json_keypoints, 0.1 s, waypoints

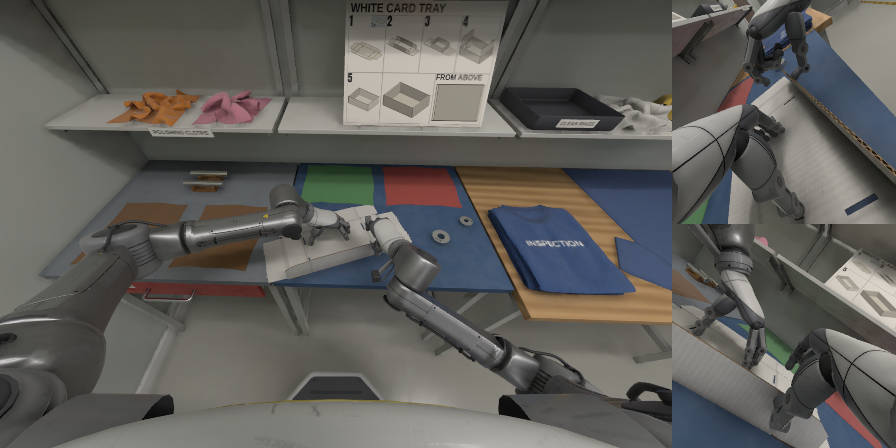R 550 -108 66, 45 14 -88, 84 27 47, 27, tips 15 21 123, 16 81 124, 6 47 80, -11 43 72. L 579 25 16, 2 -2 -100, -30 95 -2, 104, tips 9 9 133, 25 -112 135, 7 -115 135, -11 -113 132. Base. Head 0 50. Camera 129 1 639, 64 0 -77, 0 -100 0
{"right": {"points": [496.9, -124.5, 172.4, 530.5, -114.2, 55.3, 570.1, -101.7, 77.2], "thumb": [14.7, 20.7, 123.0], "index": [16.5, 81.0, 123.6], "middle": [6.5, 46.6, 80.4], "ring": [-10.8, 43.2, 71.5]}, "left": {"points": [576.4, 26.9, 136.1, 560.6, 83.7, 14.6, 597.2, -34.4, 17.6], "thumb": [8.9, 9.3, 132.6], "index": [25.1, -112.2, 134.9], "middle": [6.7, -114.8, 134.8], "ring": [-11.3, -112.9, 131.6]}, "base": [0.0, 0.0, 0.000], "head": [0.001, 0.873]}

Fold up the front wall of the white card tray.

{"right": {"points": [472.3, -132.5, 167.5, 505.1, -122.4, 50.0, 546.0, -109.6, 72.5], "thumb": [14.6, 19.4, 121.9], "index": [16.6, 80.5, 123.1], "ring": [-10.8, 43.2, 71.7]}, "left": {"points": [575.9, 25.0, 127.9, 560.9, 78.3, 7.8, 592.3, -28.7, 8.1], "thumb": [9.9, 5.4, 133.6], "index": [25.0, -112.4, 135.2], "middle": [8.7, -112.8, 136.8], "ring": [-11.2, -112.6, 131.5]}, "base": [-0.1, 0.3, 0.001], "head": [0.018, 0.870]}
